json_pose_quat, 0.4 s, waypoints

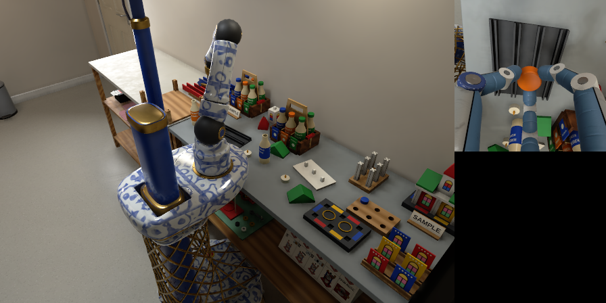R 319 334 155, 0 0 -100, 97 -26 0, 23, tips 0 -20 146, 16 9 146, -17 9 146. Base. Camera -468 -822 947, 47 64 -60, 79 -61 -4
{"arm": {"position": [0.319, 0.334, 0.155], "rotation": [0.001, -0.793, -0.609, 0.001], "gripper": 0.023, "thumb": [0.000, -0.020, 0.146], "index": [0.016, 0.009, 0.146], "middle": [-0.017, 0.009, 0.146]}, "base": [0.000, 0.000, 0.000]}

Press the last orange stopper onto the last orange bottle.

{"arm": {"position": [0.315, 0.370, 0.163], "rotation": [0.001, -0.793, -0.610, 0.001], "gripper": 0.009, "thumb": [0.000, -0.007, 0.140], "index": [0.000, -0.002, 0.137], "middle": [-0.001, -0.001, 0.137]}}
